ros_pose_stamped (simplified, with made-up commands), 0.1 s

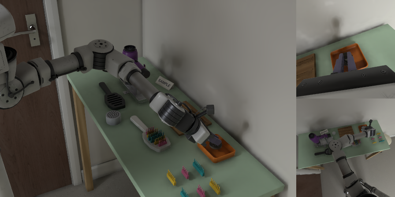R 737 -453 51, 67 -34 -66, -46 -89 0, 12. Base. Camera -103 -955 829, 60 59 -54, 70 -71 0
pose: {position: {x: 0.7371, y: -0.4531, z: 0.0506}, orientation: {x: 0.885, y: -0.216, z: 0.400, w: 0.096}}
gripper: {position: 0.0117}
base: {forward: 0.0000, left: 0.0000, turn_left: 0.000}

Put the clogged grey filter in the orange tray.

pose: {position: {x: 0.7371, y: -0.4530, z: 0.0445}, orientation: {x: 0.885, y: -0.216, z: 0.400, w: 0.097}}
gripper: {position: 0.0079}
base: {forward: -0.0002, left: 0.0001, turn_left: 0.000}
